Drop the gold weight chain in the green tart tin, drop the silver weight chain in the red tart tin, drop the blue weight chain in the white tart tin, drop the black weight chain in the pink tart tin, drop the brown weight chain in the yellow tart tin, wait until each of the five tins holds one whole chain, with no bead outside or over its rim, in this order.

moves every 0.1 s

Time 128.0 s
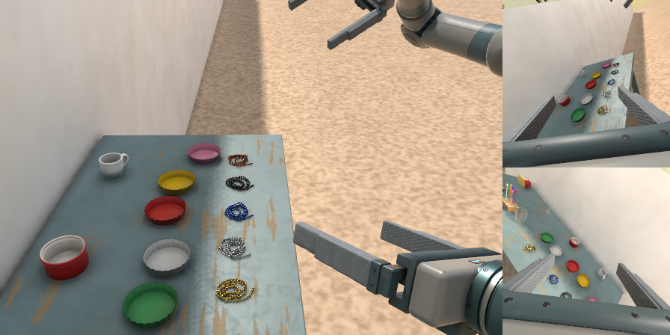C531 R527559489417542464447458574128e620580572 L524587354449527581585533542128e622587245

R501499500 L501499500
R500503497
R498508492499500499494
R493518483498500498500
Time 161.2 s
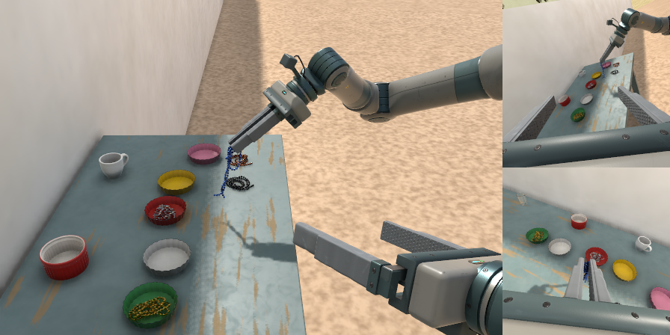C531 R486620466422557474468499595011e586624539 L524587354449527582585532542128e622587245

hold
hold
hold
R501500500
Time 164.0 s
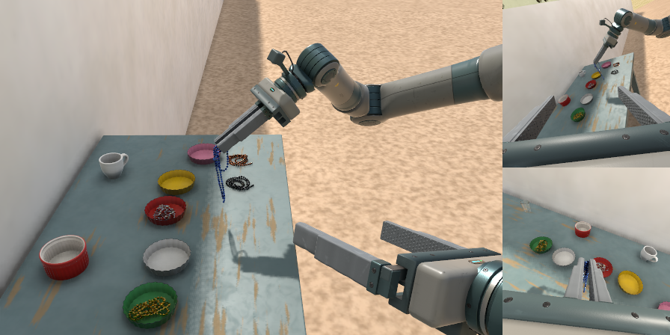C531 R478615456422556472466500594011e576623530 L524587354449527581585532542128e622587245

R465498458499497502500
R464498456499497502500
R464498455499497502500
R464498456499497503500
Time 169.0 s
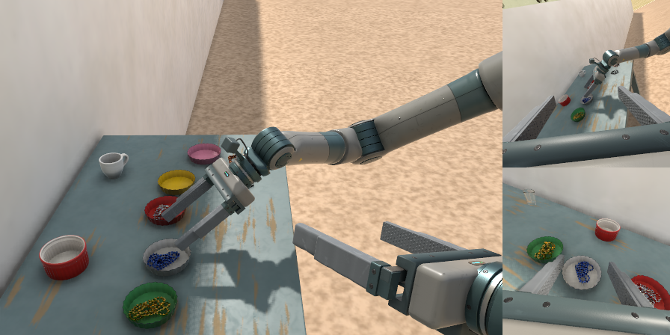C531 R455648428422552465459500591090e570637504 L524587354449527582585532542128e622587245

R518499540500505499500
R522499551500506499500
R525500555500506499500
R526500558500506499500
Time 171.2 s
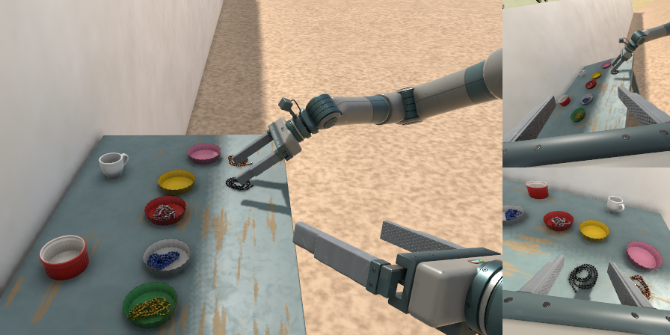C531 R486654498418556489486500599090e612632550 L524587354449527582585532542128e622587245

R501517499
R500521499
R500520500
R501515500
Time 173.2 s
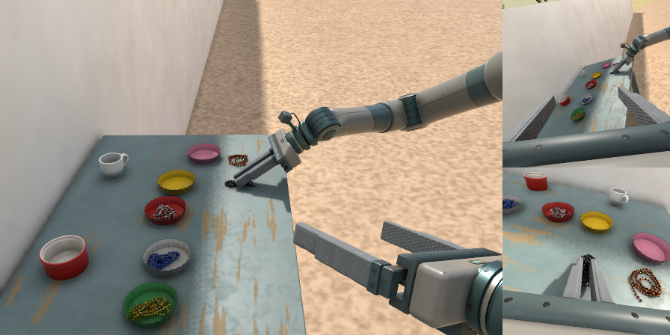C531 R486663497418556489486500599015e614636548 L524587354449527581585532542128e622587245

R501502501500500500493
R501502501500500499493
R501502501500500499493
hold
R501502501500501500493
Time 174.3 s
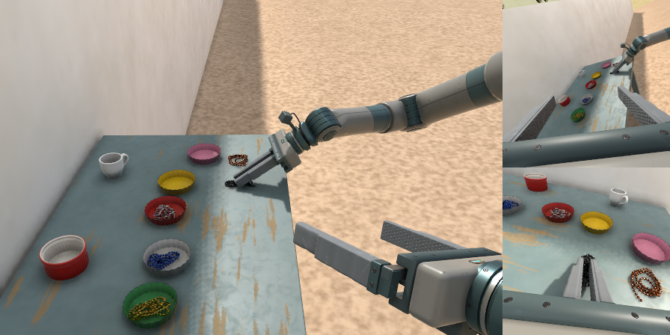C531 R486662497418556489486500599013e614636547 L524587354449527582585532542128e622587245

R501490501
R500476501
R500462500
R500448500500500500500e484478509
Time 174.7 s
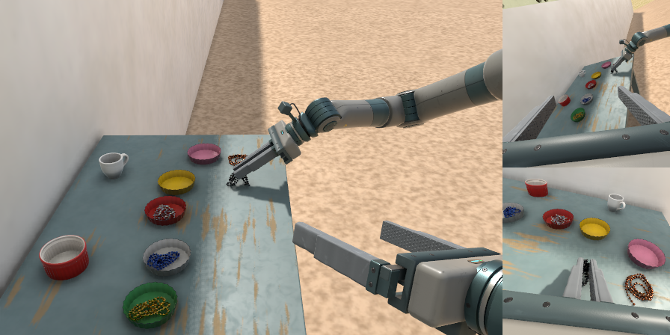C531 R486654498418556489486500599013e613634549 L524587354449527581585532542128e622587245

R501440499e481474510
R500435500e478472509
R500435500e478473507
R500440500
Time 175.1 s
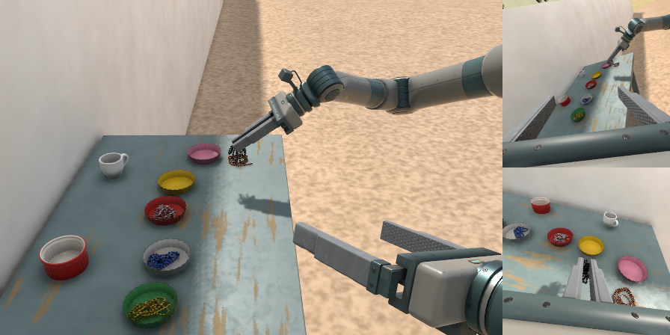C531 R485633497418556489487500599013e606625552 L524587354449527581585532542128e622587245

R501447500
R501460500
R501473500
R501485500
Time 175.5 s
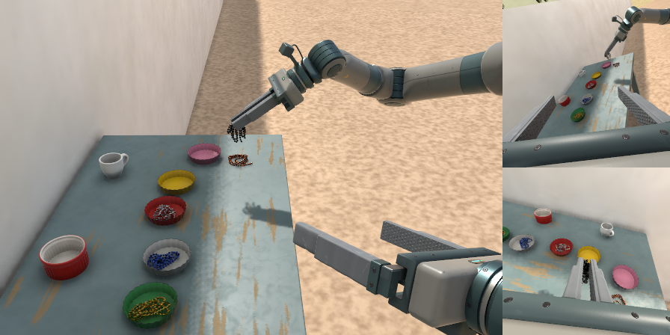C531 R486620497418557489486500599013e601619553 L524587354449527581585532542128e622587245

hold
hold
hold
hold
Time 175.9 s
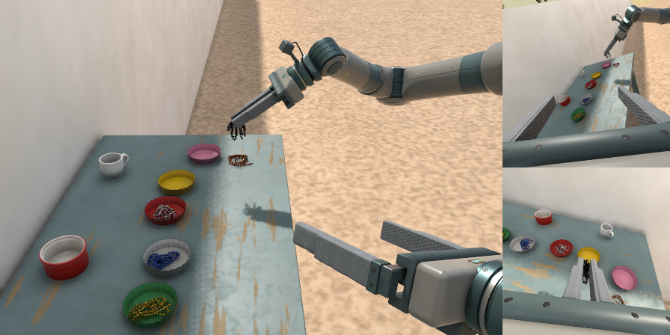C531 R486619497418556489486500599013e601618553 L524587354449527581585532542128e622587245

hold
R501500500
hold
hold
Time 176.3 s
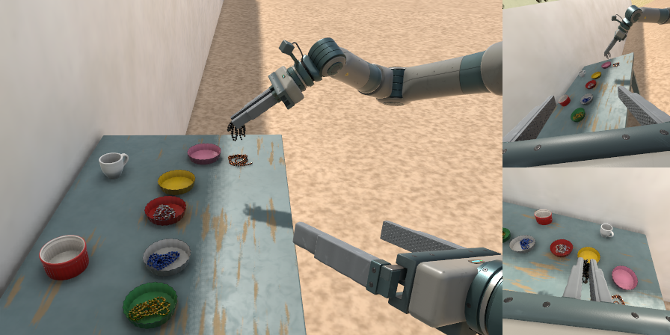C531 R486620497418556489486500599013e601618553 L524587354449527581585532542128e622587245

hold
hold
hold
hold
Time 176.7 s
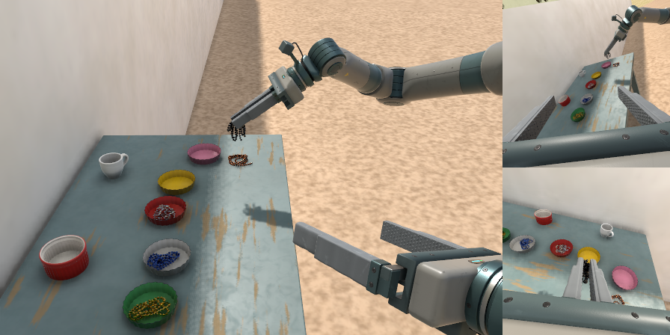C531 R486620497418556489486500599013e601618553 L524587354449527581585532542128e622587245

hold
hold
R501499500
hold
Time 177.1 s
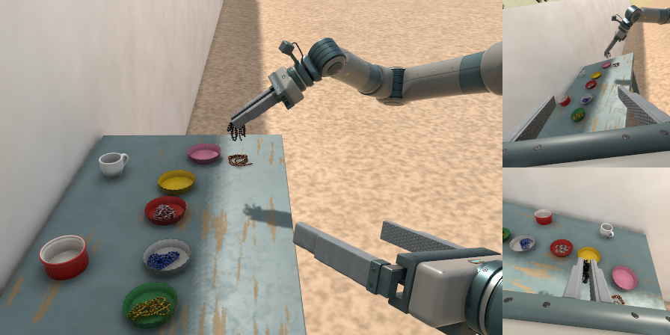C531 R485620497418556489486500599013e601618553 L524587354449527581585532542128e622587245

R498499503500501500500
R495499508500502500500
R489499517500503501500
R483499526500505501500
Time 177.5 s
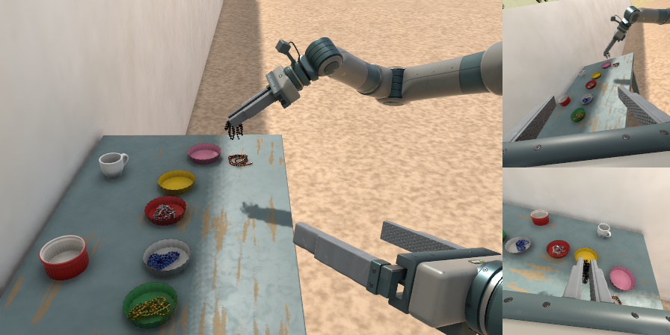C531 R483620501418556491489500599013e600618553 L524587354449527581585532542128e622587245

R476499537500508502500
R470498545500510502500
R465498551501511502500
R464498554501511502500
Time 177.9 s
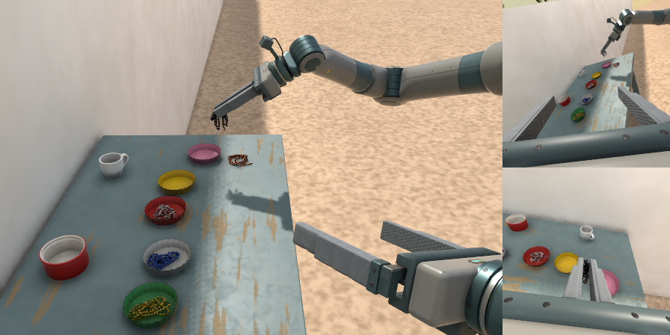C531 R472620516417555499499500600013e598617552 L524587354449527581585532542128e622587245

R465498552501511502500
R469499548500510503500
R475503538500508503500
R481510530500507502500
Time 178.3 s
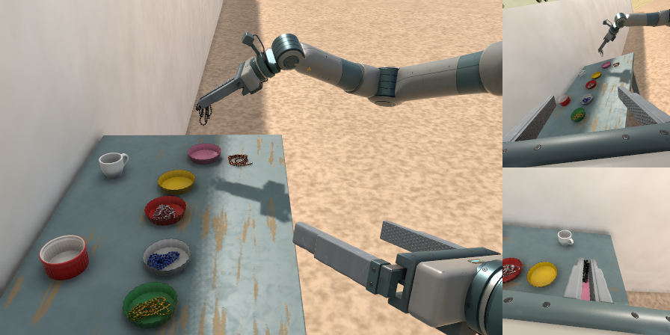C531 R462621531416553508510500600012e594617550 L524587354449527581585532542128e622587245

R488522519
R494534510
R499545504
R501551502e510520494
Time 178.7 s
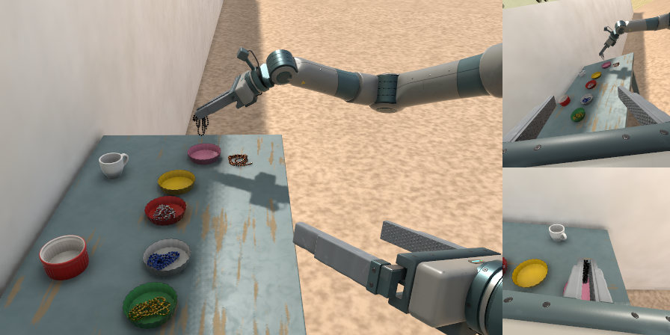C531 R459633535416553511513500599012e595621548 L524587354449527581585532542128e622587245

R501553501e510520493
R501553500
R501551499
R502546499
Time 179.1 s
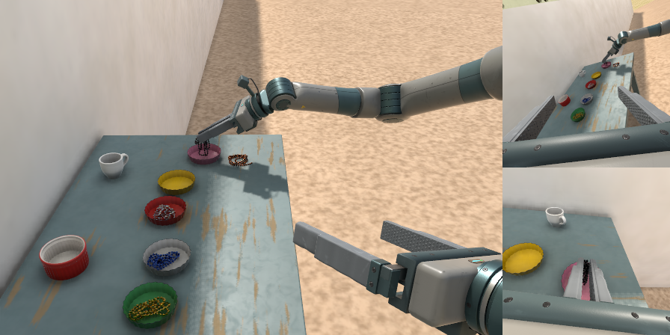C531 R459651535416553511512500599012e598628545 L524587354449527581585532542128e622587245

R502535500
R502523500
R501512500
hold
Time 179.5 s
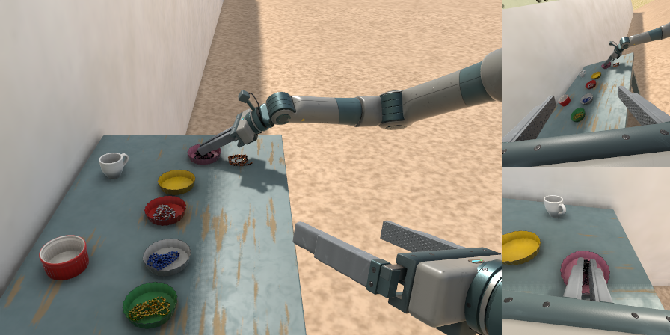C531 R459659535416553511513500599012e600632543 L524587354449527581585532542128e622587245

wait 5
R501498500
hold
hold
R501498500500501500530
hold
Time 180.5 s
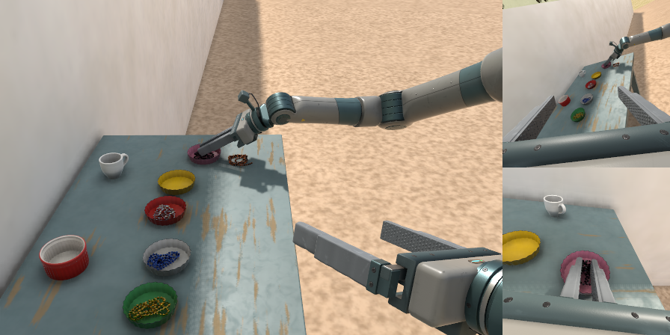C531 R459659535416553511513500599033e599632543 L524587354449527581585532542128e622587245

R501499500
hold
R502497500
R504492500
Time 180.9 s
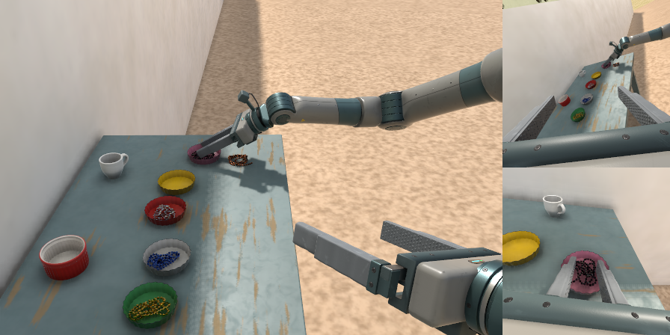C531 R459659535416553511513500599042e599632542 L524587354449527581585532542128e622587245

R508483500
R512473499
R513469499500499500540
R512473498500499500540
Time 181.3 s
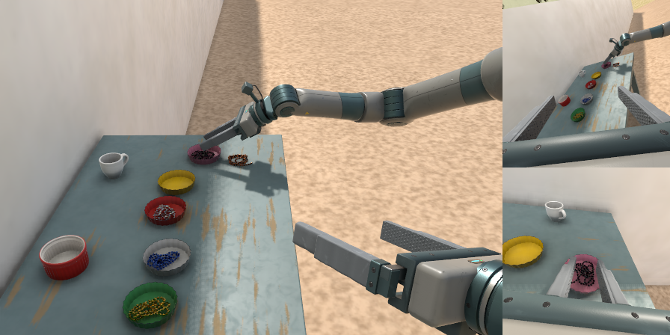C531 R462652534416553511513500599044e601630545 L524587354449527582585532542128e622587245

R508482499500500500540
R505491499500500500515
R502496500
hold
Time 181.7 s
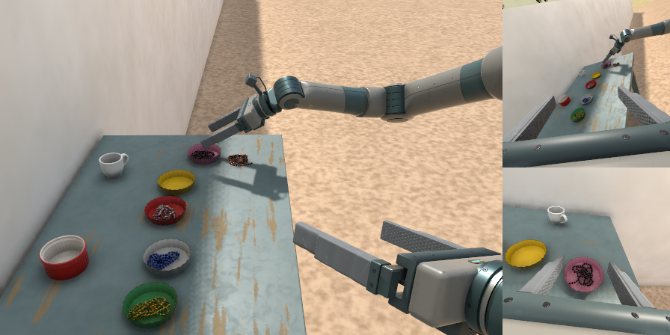C531 R464648534416553511513500599090e602628547 L524587354449527581585532542128e622587245

hold
hold
hold
R506499499
R513500497500499500500
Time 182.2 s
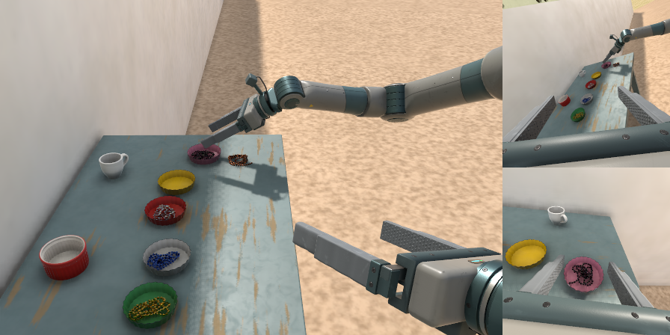C531 R465648534416553511513500599090e602628547 L524587354449527581585532542128e622587245

R527503493500498499500e520497513
R538506490500497499500
R544510488499496498500
R544514488499496498500
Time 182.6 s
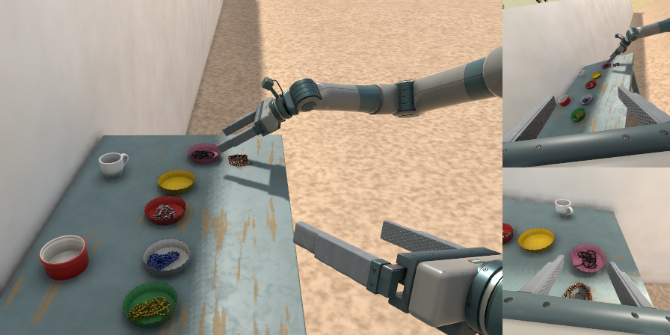C531 R477650531416554508509500600090e611628552 L524587354449527582585532542128e622587245

R535514491
R525512493500498499500
R513506496500499499500
hold
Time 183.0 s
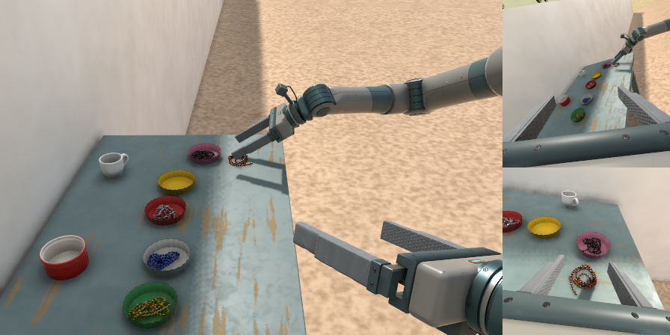C531 R485654528417555506507500600090e619627556 L524587354449527582585532542128e622587245

hold
hold
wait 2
R501504501
R501509501
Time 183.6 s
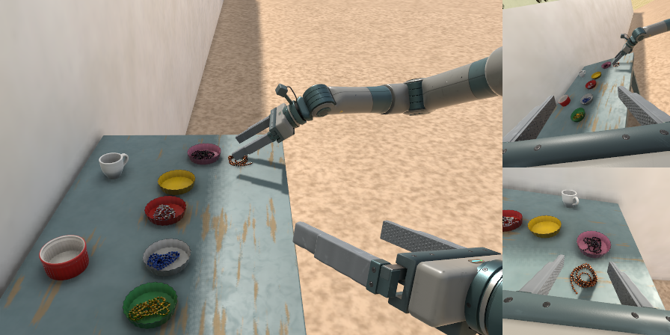C531 R485655529417556506507500600090e619627556 L524587354449527581585532542128e622587245

R501517501
R501522500
R501521500
R501515500
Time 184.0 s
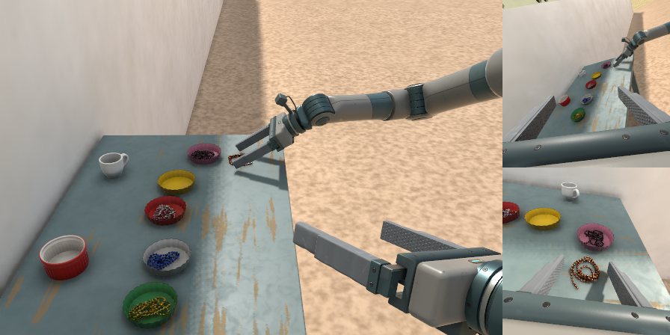C531 R485662529417556506507500600090e621631554 L524587354449527581585532542128e622587245

R501508501
hold
hold
hold
R501501500500500500460
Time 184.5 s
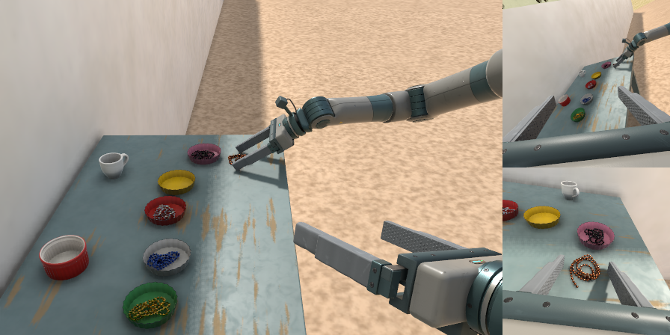C531 R485663529417555506507500600090e621632553 L524587354449527581585532542128e622587245

R501501500500500500460
R501502500500500499460
R501502500500500499460
R501501499500500499490
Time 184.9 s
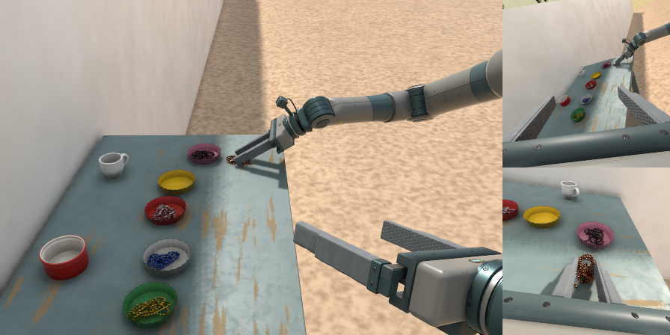C531 R485663529417555506507500600020e621631554 L524587354449527582585533542128e622587245

R501502500500500500490
R501501500500500500490
R500502500500500500479
hold
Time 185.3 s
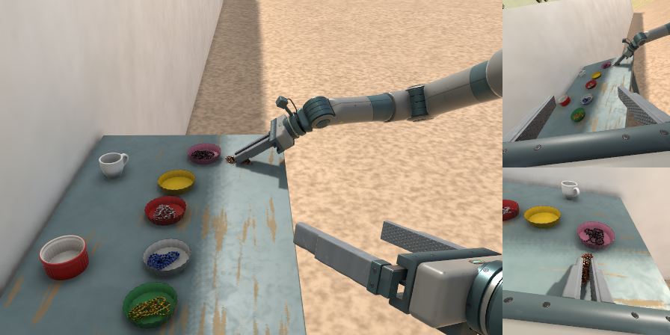C531 R485663529417555506507500600013e621631554 L524587354449527581585532542128e622587245

hold
hold
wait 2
R501497500
R501490500e496493504
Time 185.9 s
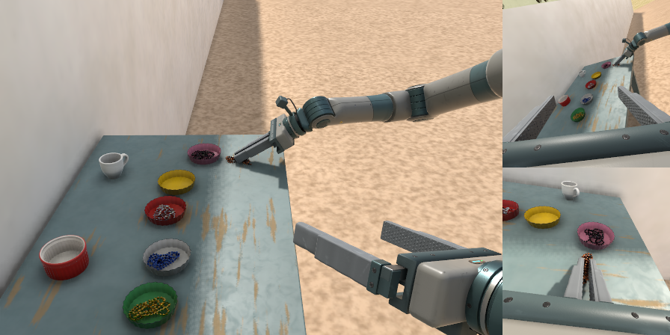C531 R485662529417555506507500600011e621631553 L524587354449527581585532542128e622587245

R500476500e494487507
R500463500e492482509
R500448500e490477511
R501439500e488474511
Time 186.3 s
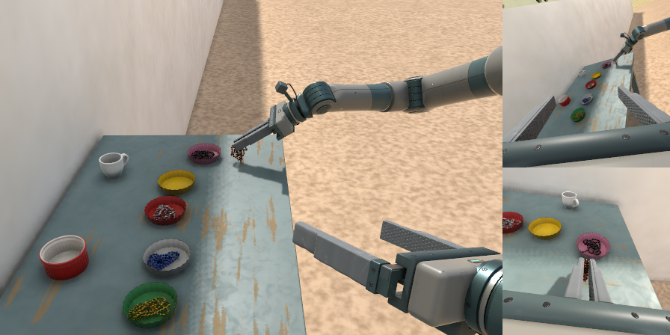C531 R485650529417555506507500600011e619626556 L524587354449527581585533542128e622587245

R501434500e486472511
R501434500e484473509
R501440500e484475507
R501448500
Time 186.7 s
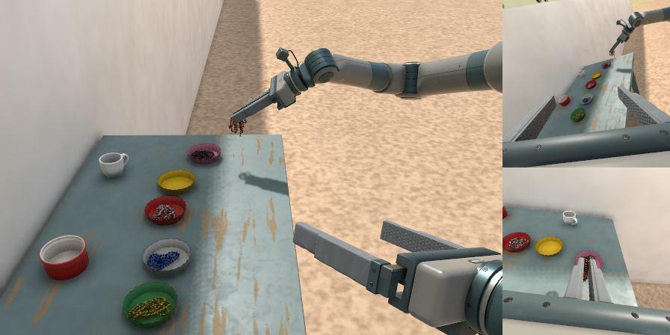C531 R485628529417555506507500600011e615617560 L524587354449527581585532542128e622587245

R501461500
R501473500
R501485500
hold
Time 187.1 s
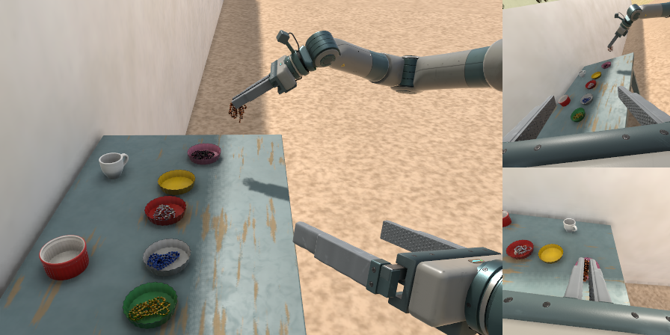C531 R485620529417555506507500600011e612612561 L524587354449527581585532542128e622587245

hold
hold
hold
hold
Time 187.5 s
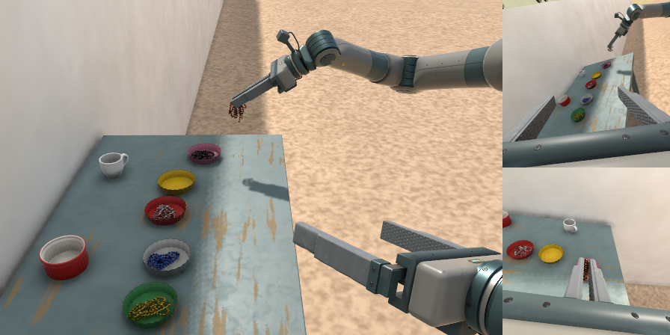C531 R485620529417555506507500600011e612612561 L524587354449527581585532542128e622587245

hold
hold
hold
hold
R497499497
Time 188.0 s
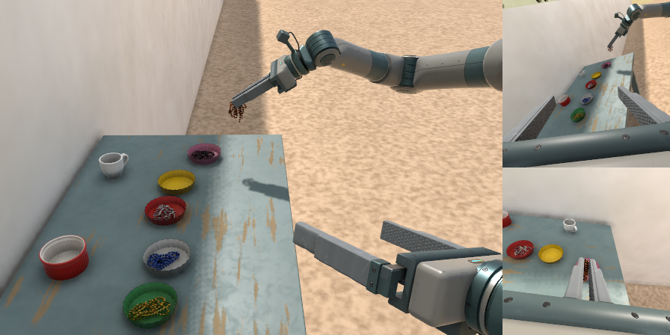C531 R485620529417555506507500600011e612612561 L524587354449527581585532542128e622587245

R492499493
R483499486500498501500
R474499479500497501500
R464498470500496502500
